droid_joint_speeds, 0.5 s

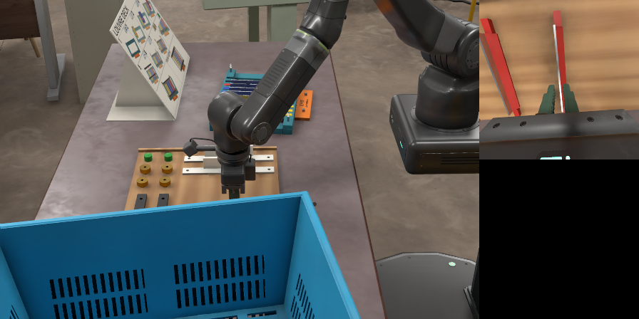R joints -36 59 74 0 47 36, 561 285 61, 0 0 -100, 0 -100 0, 14. Torso joints 481. Base. Camera 516 1531 951, 2 -85 -53, -100 -1 -2

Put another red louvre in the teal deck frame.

[0.01, 0.00, 0.01, 0.00, -0.01, -0.01, 0.87, 0.000, 0.000, 0.000, 0.000]
